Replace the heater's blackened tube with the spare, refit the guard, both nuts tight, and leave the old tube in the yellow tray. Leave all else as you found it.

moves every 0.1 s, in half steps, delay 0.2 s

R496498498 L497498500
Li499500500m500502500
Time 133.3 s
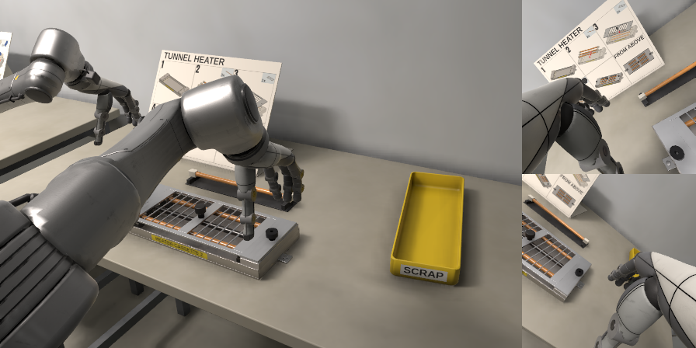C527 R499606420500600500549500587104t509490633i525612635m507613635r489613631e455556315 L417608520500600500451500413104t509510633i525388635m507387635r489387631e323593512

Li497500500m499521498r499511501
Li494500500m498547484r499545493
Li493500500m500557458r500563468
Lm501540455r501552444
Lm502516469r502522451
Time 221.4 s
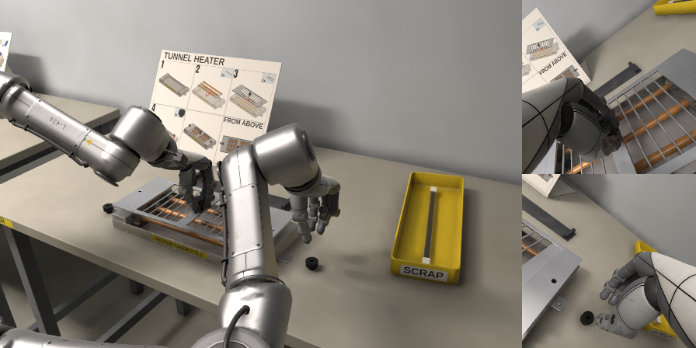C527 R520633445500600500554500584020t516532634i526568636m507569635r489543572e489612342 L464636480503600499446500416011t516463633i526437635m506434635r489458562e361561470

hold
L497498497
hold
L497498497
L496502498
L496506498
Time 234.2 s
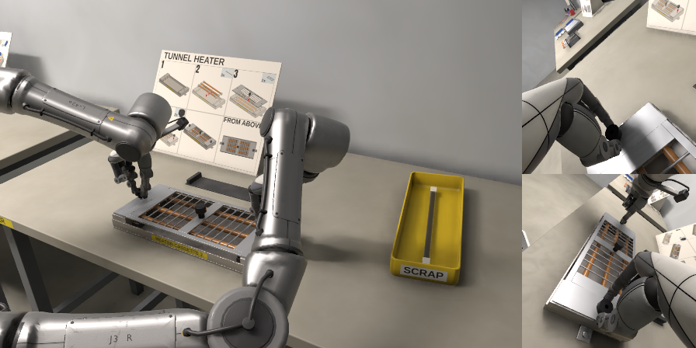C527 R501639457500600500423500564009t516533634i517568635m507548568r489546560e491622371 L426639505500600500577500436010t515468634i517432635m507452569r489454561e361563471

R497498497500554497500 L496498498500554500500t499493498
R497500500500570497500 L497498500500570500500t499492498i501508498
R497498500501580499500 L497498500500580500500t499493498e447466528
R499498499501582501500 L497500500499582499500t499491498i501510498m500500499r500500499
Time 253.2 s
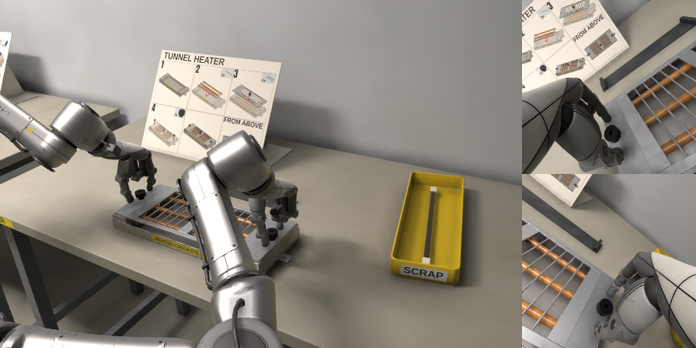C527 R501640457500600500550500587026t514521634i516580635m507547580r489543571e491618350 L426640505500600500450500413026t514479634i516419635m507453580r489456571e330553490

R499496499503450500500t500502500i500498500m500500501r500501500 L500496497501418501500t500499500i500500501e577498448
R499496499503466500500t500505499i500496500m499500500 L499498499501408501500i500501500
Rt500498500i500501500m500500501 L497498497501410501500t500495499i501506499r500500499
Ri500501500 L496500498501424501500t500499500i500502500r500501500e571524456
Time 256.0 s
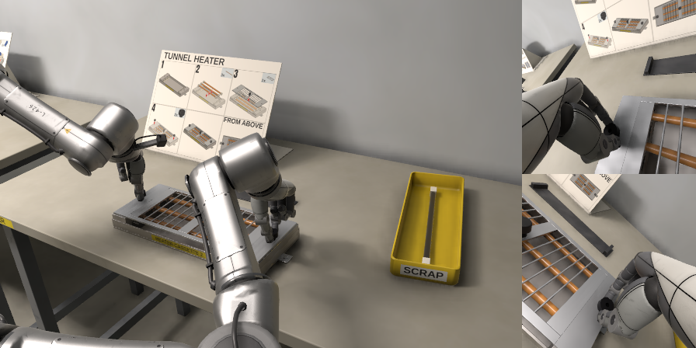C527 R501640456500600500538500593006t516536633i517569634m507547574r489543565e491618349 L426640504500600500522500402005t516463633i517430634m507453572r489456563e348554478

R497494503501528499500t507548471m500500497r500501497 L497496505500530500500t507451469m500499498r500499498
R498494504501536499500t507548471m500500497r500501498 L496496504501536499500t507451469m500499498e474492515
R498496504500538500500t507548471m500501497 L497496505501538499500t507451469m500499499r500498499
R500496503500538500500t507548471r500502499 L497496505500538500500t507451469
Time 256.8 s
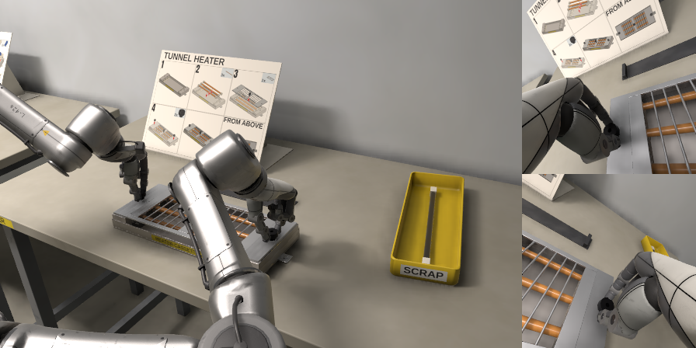C527 R501640456500600501573500568006t516536633i517569634m507548568r489546560e491619355 L426640504499600500478500403006t516463633i517430634m507452568r489453560e338552485

R500494503499540499500t507548471 L498496507501540499500t506451469
R500496503499540499500t507548471 L498496507500540500500t506451469
R500496503499538499500t507548471e502490538 L500496506500538500500t506451469
R500496503500538500500t506548471e503474530 L500496506499538499500t506451469e469510522
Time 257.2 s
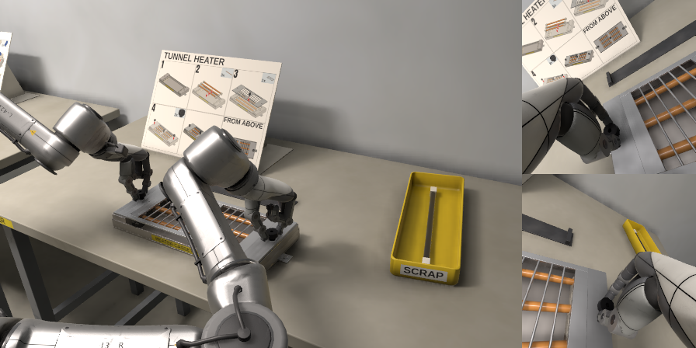C527 R501640456500600500589500546006t516536633i517569634m507548568r489546560e492621362 L426640504500600500452500412006t516463633i517430634m507452568r489453560e331553490

R500494503500538500500t506548471e501470528 L500494506500540497500t506451469
R501494501500538500500t506548471e501472531 L500496506500540497500t506451469
R501496501499540499500t506548471e500474533 L500496506500540497500t506451469
R501496501500540497500t506548471e498474534 L500494506500540500500t506451469e485510513
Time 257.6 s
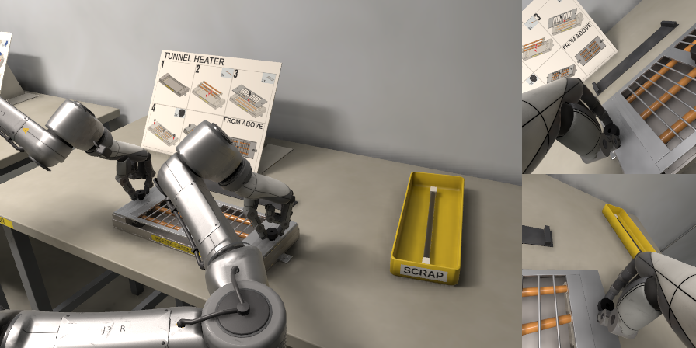C527 R501640457499600500598501519006t516536633i517569634m507548568r489546560e492615367 L426640504500600500428500431006t516463633i516430634m507452568r489453560e325555494

R501494501500540500500t506548471e498474534 L501494504500540500500t506451470e491502505
R501494501500538500500t506548471e498472534 L501496504500540497500t506451470e481516517
R501496501500536500500t506548471e495460531 L501494504500538497500t506451470
R497498500500494500500t506548471e501506499 L497498500500494500500t506451470e509496495
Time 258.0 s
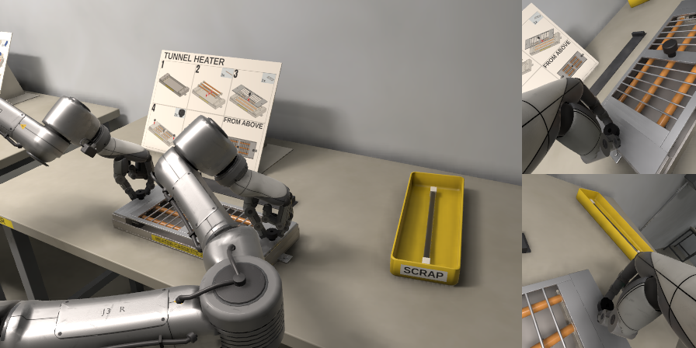C527 R501640457500600500600500495007t516536633i517569634m507548568r489546560e491610372 L426640504500600500413500450006t516463633i516430634m507452568r489453560e320556496

R499498499t506548471 Lt506451470e518490487
Rt506547472i511447466 Lt505452470i512554465
Rt506547471 Lt505453471
Rt506547471 Lt505453470
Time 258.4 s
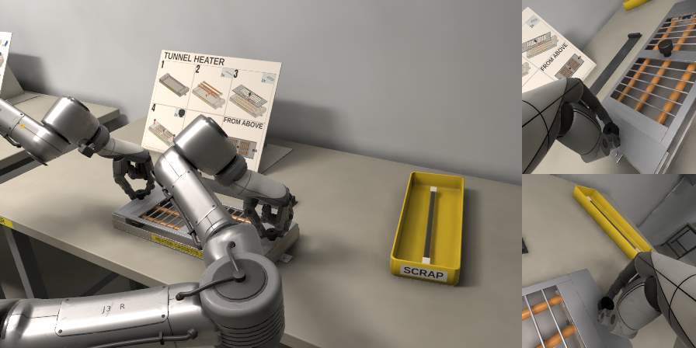C527 R500640457499600500600501498006t516537633i517570634m507548568r489546560e491611372 L425641504499600500415500448005t517462633i516428634m507452568r489453560e321555496

R500498500500504500500t506546472 L501498501500502500500t505453470
R500498500500514500500t506546472e498492515 L501498501500514500500t505453470e504504502
R500498500500526500500t505546472e498470518 L501498501500526500500t505453470
R500498500500534500500t505546472e494448524 L501498501500532500500t505453470
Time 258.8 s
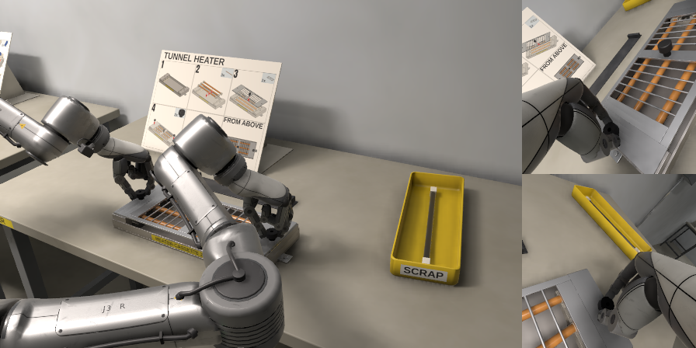C527 R500640457500600500600501492006t516537633i517570634m507548568r489546560e491610373 L425641504499600500412499453005t517462633i516428634m507452568r489453560e321555496

R500498500500536500500t506546472e493444525 L501498501499534499500t504453471
R500498500500538500500t505546472e491448526 L503498500499536499500t504454471
R501498499499538501500t505546472e488446532 L503498500500538500500t504454471
R501498499499538501500t505547472e488452529 L500498503500536500500t504454471
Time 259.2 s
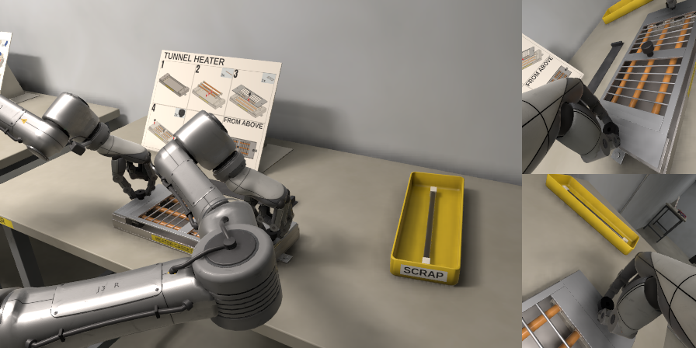C527 R500640457500600501595500468006t516537633i518570634m507548568r489546560e490599376 L425641504499600500403499475005t517461633i516429634m507452568r489453560e319556497

R501498499500534500500t506547471e488458529 L501498504499534499500t504453471
R501498499500524500500t506547471 L501498504500526500500t504454472
Rt506547471 L501498504501518499500t504454472
Rt506547471 L502498509501514499500t507453468i511551469
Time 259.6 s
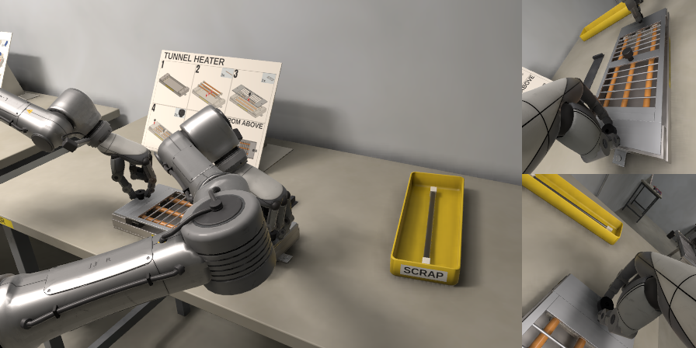C527 R500640456499600500587501451005t516537633i517569634m507548568r489546560e488591380 L425641503499600500400499494003t517460633i517430633m507452568r489453560e317560500

Rt506547471i511449467 L502498511500512500500t507454469i510549470
Rt505547471 L502498511500510500500t507454469
R499500501500500500500t505547471 L500500503500496500500t507455469
Rt505547471 L500500503t507455470
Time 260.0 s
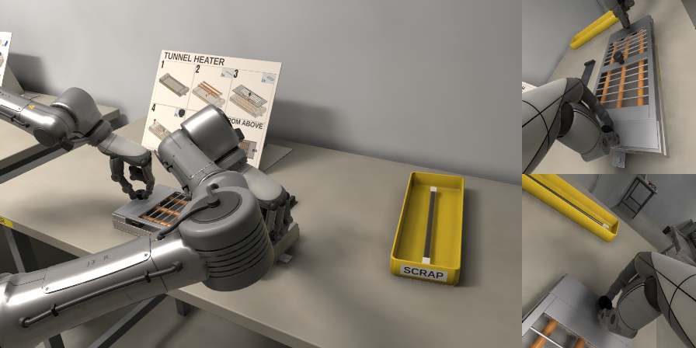C527 R500640456499600500587501450005t516537633i517569634m507548568r489546560e488591381 L425641502499600500400499503000t517458632i518432633m507452568r489453560e316564503

Rt505546471i511448467 Lt505464475i508537475
Rt505546472 Lt505464474
Rt505546472 Lt505464474i508537474
Rt505546472 Lt505463474
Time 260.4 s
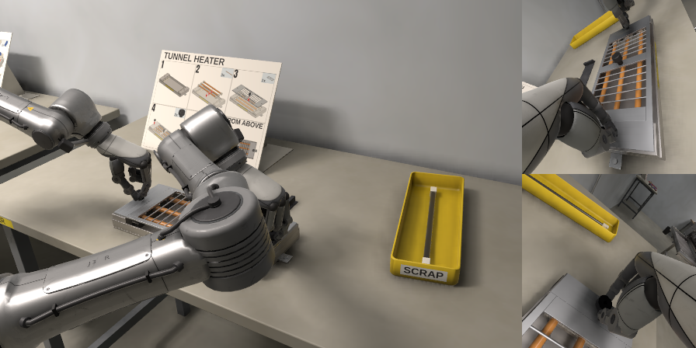C527 R500640456499600500587501450005t517538632i517569634m507548568r489546560e488591381 L425641501499600500400499500000t519450629i519444631m507452568r489453560e316562502

Rt505546472 L499500501500500500500t505463474
Rt505546472 Lt505464475
Rt505546472 Lt505464475i509538472
Rt505546472 Lt504466476
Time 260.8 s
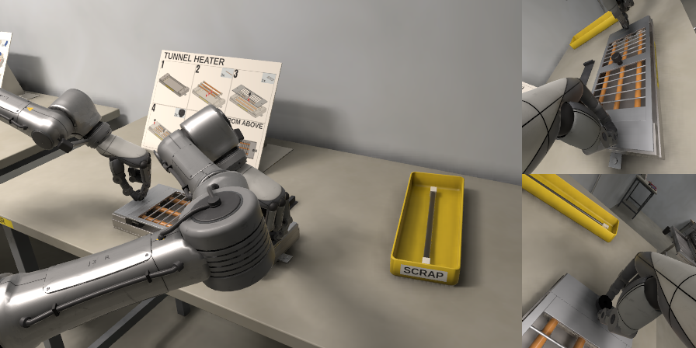C527 R500640456499600500587501450005t517538632i517570634m507548568r489546560e488591381 L425641501499600500400499501000t519448629i519442632m507452568r489453560e316562502

Rt505545472 L499500499500500500500t504466476
Rt504545472 Lt504467476i510541470
Rt504546472 L499498501t507470477
Rt504546472 Lt507471477i510542470
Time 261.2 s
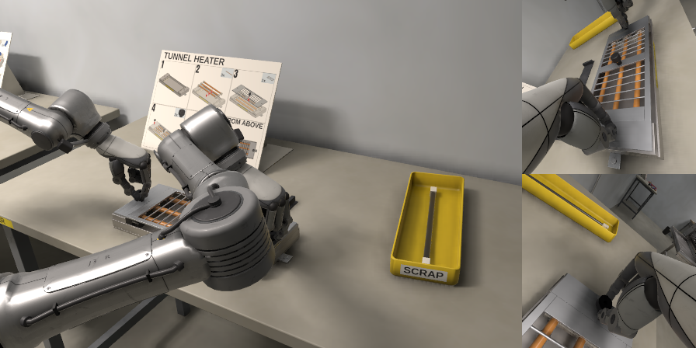C527 R500640456499600500587501450005t517538632i517570634m507548568r489546560e488591381 L425641501499600500400499501000t520444627i518438633m507452568r489453560e316562502

Rt504546472 L499498501t506472477i510542470
Rt504546472 Lt506473477i510542470
Rt504546472 Lt506474477i510541471
Rt504546472 L497498500t506474477i510540471
Rt504546472 Lt506475478i510539472
Rt504546472 Lt506475478i509537473
Rt504546472 Lt506474479i509536474
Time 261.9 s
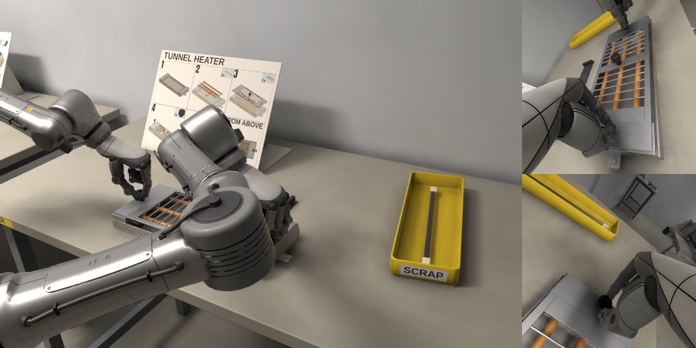C527 R500640456499600500587501450005t517538632i517570634m507548568r489546560e488591381 L425641501499600500400499501000t520447626i518440631m507452568r489453560e316562502

Rt504546472 Lt506474479i509534476
R501498501500512500500t504546472e495488515 L500498506t504481486i506524485m499500502r500501502
R501498501500528500500t504546472e489472526 L502498514501498499500t497513504i500496502m499501512r500504511
R501500501500526500500t504546472 L502498514t494532508i498483506m500501509r500503508
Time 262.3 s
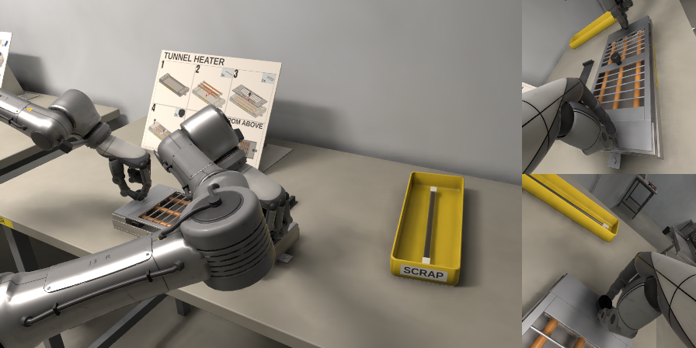C527 R500640456499600500586501450005t517538632i517569634m507548568r489546560e488590381 L425641501499600500400499501000t519451624i518442630m507452568r489453560e316562502

Rt504546472 Lt493537508i497473507m500500508r500501507
Rt504545472 Lt496525504m500500503r500500503
Rt504544472 Lt498513501i498486502
Rt507546471i511450469 Li500498500
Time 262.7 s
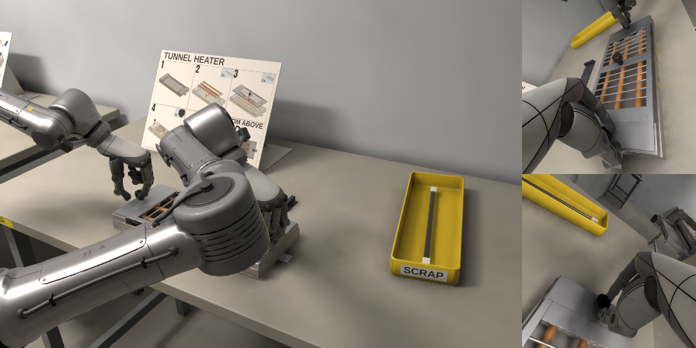C527 R499640456499600500579500439003t517539632i517568633m507548568r489546560e487587384 L425640502500600500400500500029t513483633i517424636m507453579r489456570e316563502

Rt507545471 Lt500501500
R507498505t507545471 Lt501496500
Rt507545471 Lt501492501i500501500
Rt507545471 L501500499t500496500i500505499
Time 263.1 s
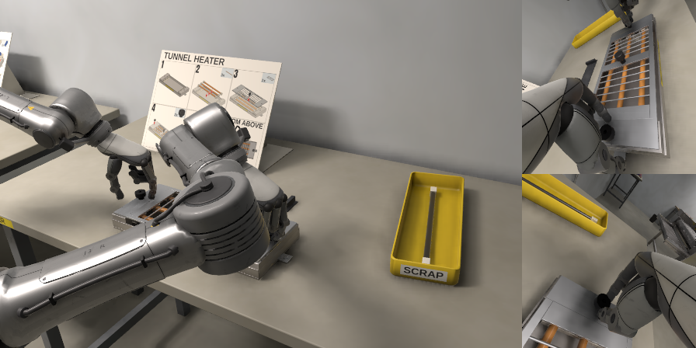C527 R499640456499600500579500439002t517539632i517568633m507548568r489546560e487587384 L425641503500600500400500500038t512490633i516418636m507453580r489457572e316563502

Rt507545471 Lt503481498i502522495m500500498r500500498
Rt507545471 L503502500t503464490i505538486m500500496r500500497
Rt507545471 Lt500499501i499493501m500500501r500500501
Rt507545471 Lt498512503i499485503r500500502
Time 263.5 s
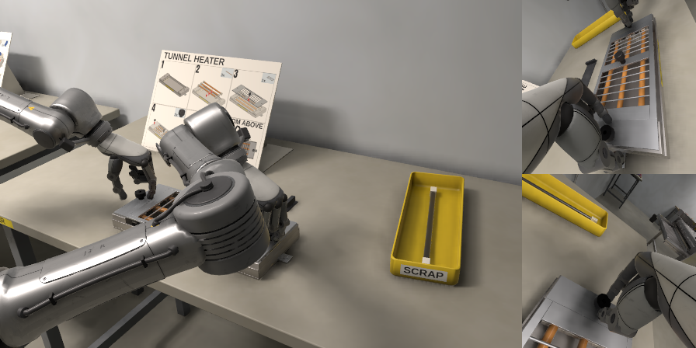C527 R499640456499600500579500439003t517539632i517568633m507548568r489546560e487587384 L425641503500600500400500500016t515474633i517431634m507453579r489457570e317563502

Rt507546471 L496498501t497517504i499481503
Rt507545471 Lt499506501i500491501
Rt507545471 Lt500501500
R500500500500500500500t507545471 Li500501500
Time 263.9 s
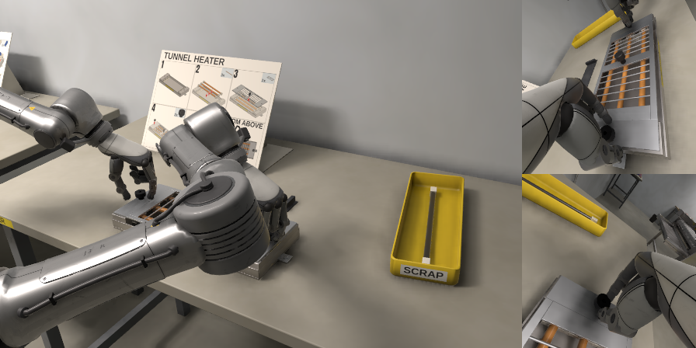C527 R499640456499600499579500439002t517540632i517568634m507548568r489546560e487587384 L425641503500600500400500500028t514480635i516417636m507453580r489457572e317563502

Rt507545471 Li500502500
Rt506544472 Li500502499
Rt506542472 Li500503499
Rt506542472
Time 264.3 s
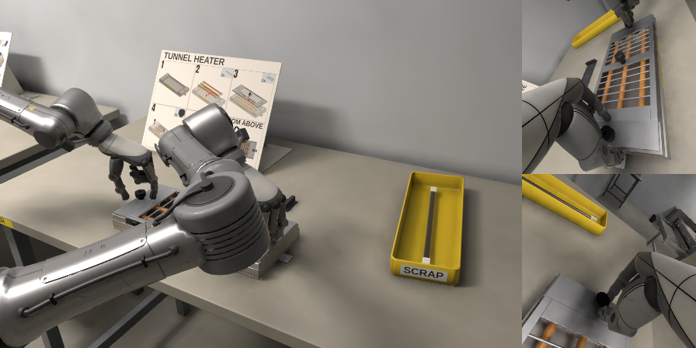C527 R499641455499600499579500438000t517542631i517568633m507548568r489546560e487587384 L425641503500600500400500500027t514479634i516418635m507453580r489457572e317563502

R508498503t502524489i505472489 L501500501t501496500i500503500
R510498505t500500501i500499500e497494505 L501498504t500494499i500504500r500500499
R511498506503500500500t500500499i500501500e496486504 L504496507t502478495i502520496m500500497r500500497
Rt500502499i500502500e496486504 L502496509t504463487i505536487m500500496r500500497
L501498504t499505501i499496501m500500501r500500501
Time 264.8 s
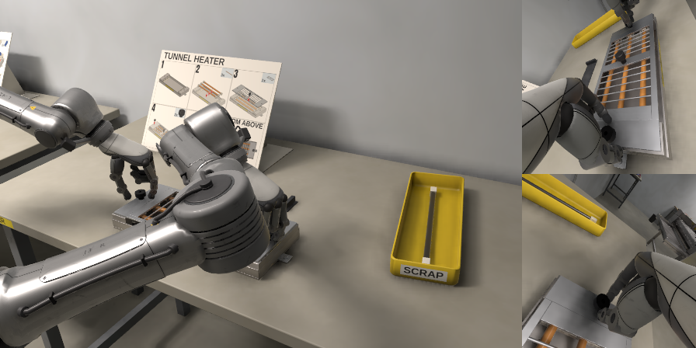C527 R500640456499600500579500438006t516536633i516570634m507548568r489546560e486586384 L426641504500600500400500500014t515470633i517427634m507453579r489456570e317563502

Rt501504498i500500499 L498496504t498510502i498489503
Rt500501498i500504499m500500501 Lt498511502i498487503
Rt499492500i500511501m500499506r500498505 L499500501t499506501i499495501
Rt498486501i500513502r500497507 Lt500501500i500500499
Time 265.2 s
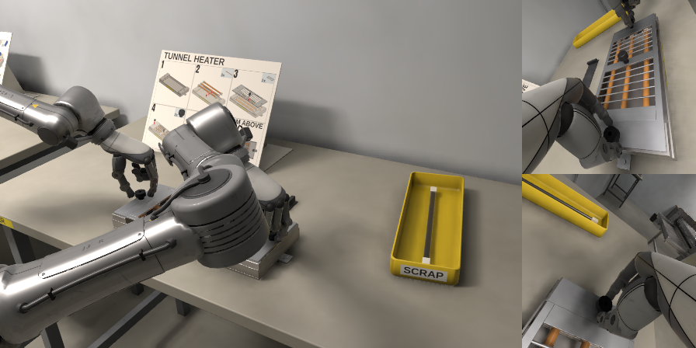C527 R500641456499600500579501438010t516534632i516572633m507548568r489546560e486585384 L426640505499600500400499500022t514476634i516422636m507453580r489457571e317563502

Rt498486501i500508501m499500507r500497507 Lt500498499
Rt499493501i500502500m499500506r500499506 Lt500498500i500501500
Rt500499501i500499500m500500505 Lt500499500
Ri500498501
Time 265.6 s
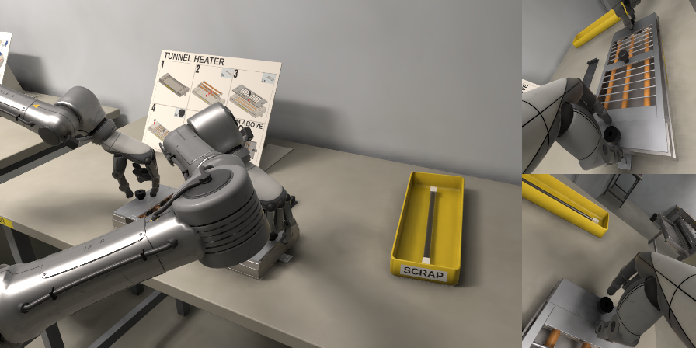C527 R500641456499600500579501438029t514520633i516584635m507547577r489543569e486585383 L427640505499600500400499500022t514476634i516422635m507453580r489456571e317563502

Ri500498500m500500502 L494496500
Ri500497500 L493496498
Ri500498500
hold
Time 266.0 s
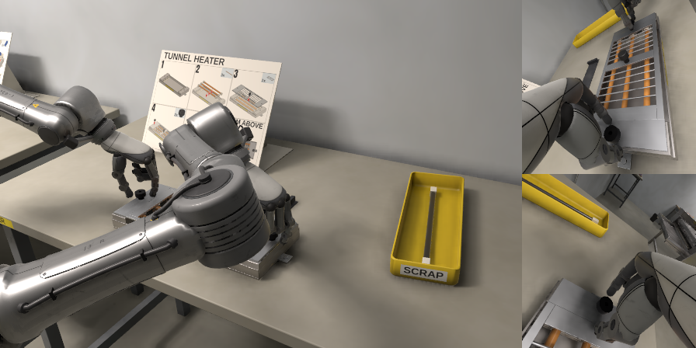C527 R500641456499600500579501438027t514521634i516581635m507547580r489543571e486585383 L426640505499600500400499500022t514476634i516422636m507453580r489456571e316563502

hold
L497498500499500499500t500499500i500503500
Lt501495500i500507500
hold
L497498500t501495500i501507500
Lt501496500i501507500
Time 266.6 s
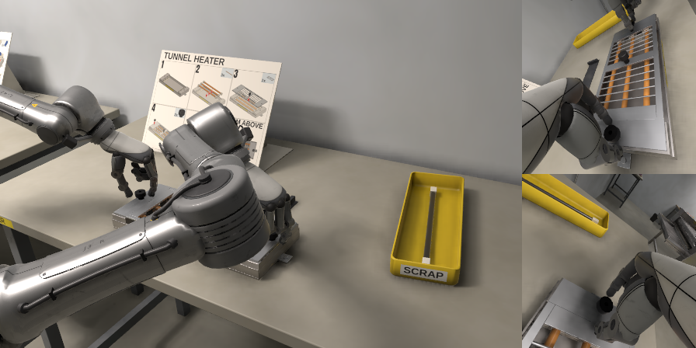C527 R500641456499600500579501438027t514521634i516580636m507547580r489543571e486585383 L426640505500600500400500500015t515472634i516428636m507453580r489456571e316563502

Lt501496500i501507500
Lt501496500i500502499
L496498498501502499500t501491498i502514496
L496498498501516499500t503469488i506534485m500500497r500500497
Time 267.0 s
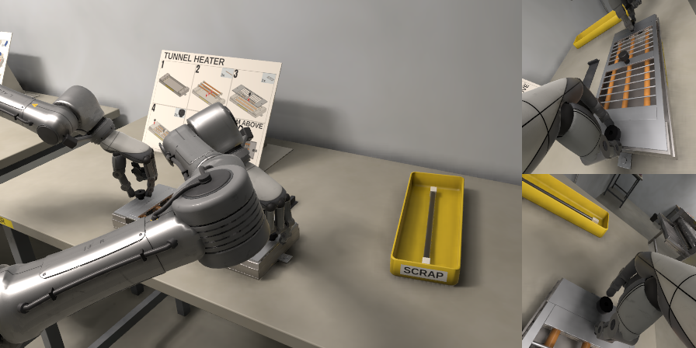C527 R500641456499600500579501438027t514521634i516580636m507547580r489543571e486585383 L426640505500600500400500500010t515469634i517431637m507453580r489456571e316564503

L496498498500532500500t507453474i511550469
L497498500500542500500t508448468i513553462m500500496r500500497
L497498500500540500500t508449468i513554461m500500497r500500497
L500496497499526499500t507451470i513556461m500500497r500500497
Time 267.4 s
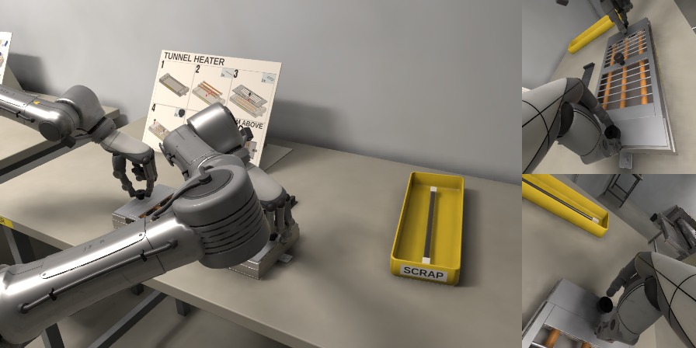C527 R500641456499600500579501438027t514521634i516580636m507547580r489543571e486585384 L426640505500600500402500518006t516465633i516431636m507453577r489456568e315571506

Lt506454472i514558461m500500497r500500497
L500496492500504500500t506455473m500500497r500499497
Lt506455473m500500497r500499497
Lt506455472m500500497r500499497
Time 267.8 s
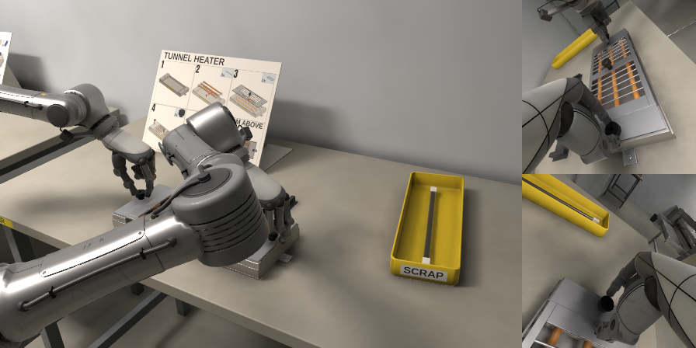C527 R500641457499600500579501438027t514521634i516580636m507547580r489543571e486585383 L425640506501600500404501529005t517462632i516429635m507453573r489456564e315576508

L497498497500500500500t506455472m500500497
Lt506455472m500499497r500499498
Lt505456473i514559460
Lt505457474r500498499
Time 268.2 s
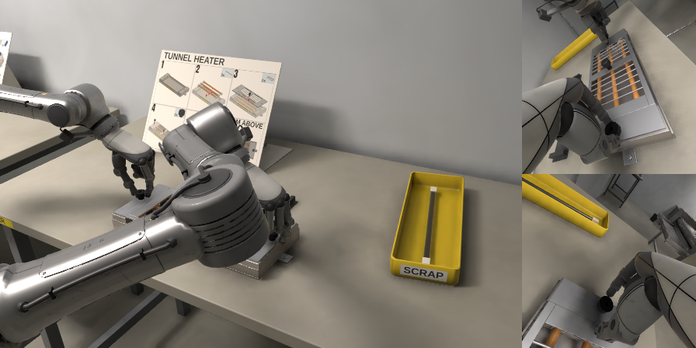C527 R500641456499600500579501438027t514521634i516580636m507547580r489543571e486585383 L425640506501600500404501529004t517461632i516428635m507452569r489455561e315576509

L499498499500500500500t505457474m500499499
Lt505457474
Lt505457474
Lt505457474
L497498500t504457474
Lt504457474
Lt504458474i514560459
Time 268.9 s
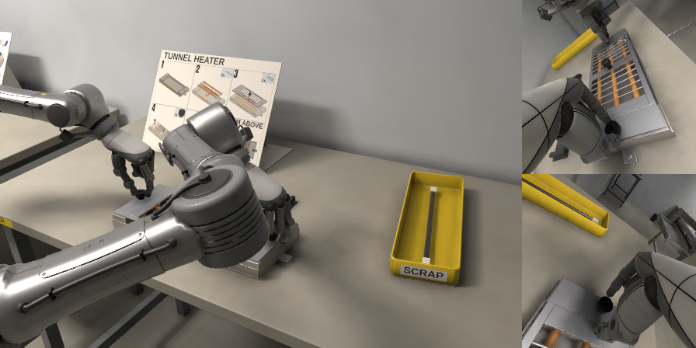C527 R500641456499600500579501438027t514521634i516580636m507547580r489543571e486585383 L425640506501600500404501529004t517460632i516428635m507451568r489453560e315576509

Lt504458475i514561459
Lt504458475
Rt500497500i500503500 L499498496t501475489i507539484
Rt499494500i500507500 L503496492t500498499i501504499
Rt499491500i500509500e495490507 L503496489t500500499i500499500
Rt498490500i500510500 L500496492
Rt498489500i500511500e495488507 Lt501497499i500497500
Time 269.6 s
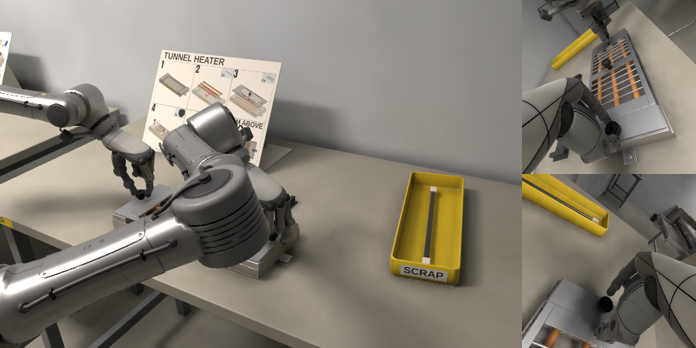C527 R500641456499600500579501438033t513517634i516585636m507547580r489543571e486584384 L426640506501600500404501529008t516464633i516429635m507451567r489453560e315576508

Rt498489500i500511500
R497488500t498489500i500511500 L499488496t500500499i500495500
R497472500t498489500i500510500e490476506 L499470496t499508500i500492500m500501505r500502505
R499446496500494500500t498490499i500510499e483452499 L496444498500496500500t498515500i500490500m500502508r500503507
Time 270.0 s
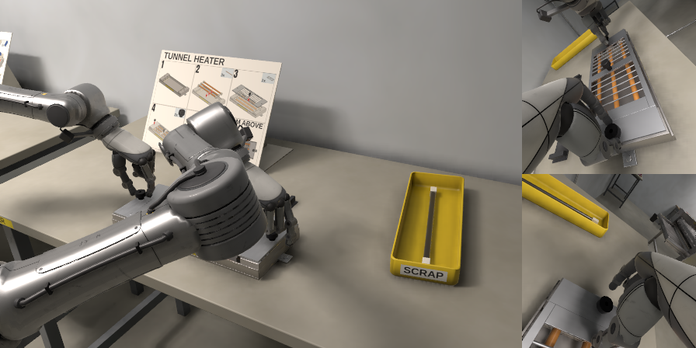C527 R500640456499600500579501438057t510501634i516602636m507547580r489543571e485582384 L426640505501600500404501529013t516467633i516425635m507451567r489453560e315575508

R502424490500484500500t499493499i500507499e478434485 L484422501500486500500t497518501i500489500m500502508r500503507
R505416482501470499500e477428465 L473412503500470500500t498514501i500489500m499500506r500501506
R511426474501454499500e482444441 L460420503500454500500t498511501i500489500m499500505
R516440467501442499500i500501500e496476423 L453434504500442500500t498509500i500489500
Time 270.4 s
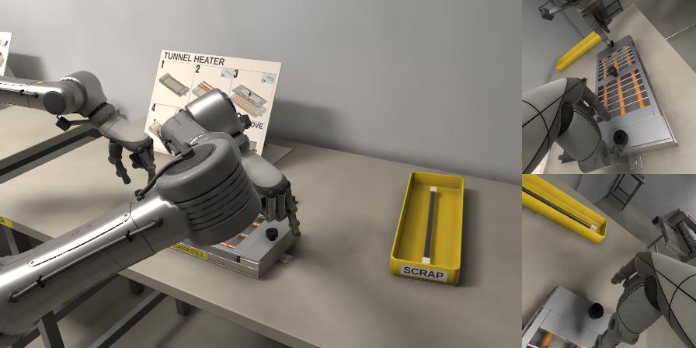C527 R501627455499600500585501447072t509491633i516611634m507547580r489543571e481569379 L424626505501600500402501519036t513485634i516411635m507453577r489456569e312566505

R518454466500438500500e505502415 L450446504500438500500t498510500i500489500r500500501
R519460467500438500500e505512415 L453456504500442500500t498510500i500490500
R517466468500438500500e505520418 L459464505500448500500t498511500i500490500
R514466471501442499500e503524422 L466470504500456500500t498510500i500492499
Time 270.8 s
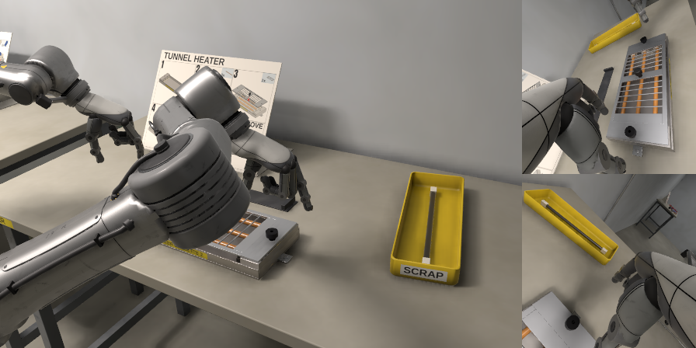C527 R505618449499600500598501482073t509490633i516613634m507547580r489543571e481567361 L416615506501600500401501483054t511495634i516398635m506453580r489456571e301549496

R513470472503450500500 L473476503500466500500t499509499
R510476478503460500500 L480484502501478501500
R507480483501468499500
R503486489500478500500 L496496501
